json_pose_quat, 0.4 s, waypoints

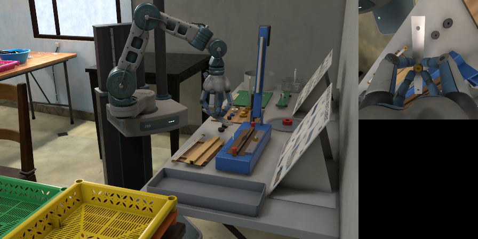R 322 228 118, 1 0 -100, 77 64 1, 28, tips 0 -24 156, 23 0 156, 0 24 156, -23 0 156. Base. Camera 1571 -578 613, -84 43 -33, 46 89 -2
{"arm": {"position": [0.322, 0.228, 0.118], "rotation": [0.003, 0.426, 0.905, 0.002], "gripper": 0.028, "thumb": [0.000, -0.024, 0.156], "index": [0.023, 0.000, 0.156], "middle": [0.000, 0.024, 0.156], "ring": [-0.023, 0.000, 0.156]}, "base": [0.000, 0.000, 0.000]}

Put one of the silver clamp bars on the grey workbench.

{"arm": {"position": [0.277, 0.233, 0.070], "rotation": [-0.001, 0.259, 0.966, 0.000], "gripper": 0.013, "thumb": [0.000, -0.011, 0.150], "index": [0.002, 0.000, 0.144], "middle": [0.000, 0.002, 0.144], "ring": [0.000, 0.000, 0.144]}}
